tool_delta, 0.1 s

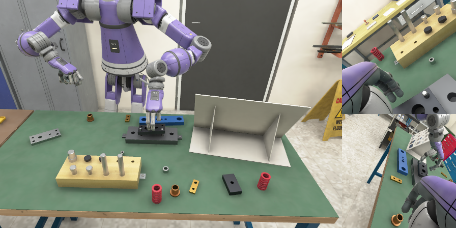R -448 489 967, 0 100 0, 96 0 -26, 26, tips 16 18 107, 16 75 108, 6 43 75, -10 40 66. L -62 555 779, 1 100 0, 2 0 100, 57, tips 15 -10 125, 24 -82 125, 7 -82 125, -10 -42 61. Base. Camera 632, 2 55 84, 100 -3 0

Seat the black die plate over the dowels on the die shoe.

R500500500500500500499t500500500i500500500m500500500r500500500 L497499500500500500493t500494500i500506500m500506500r500501504
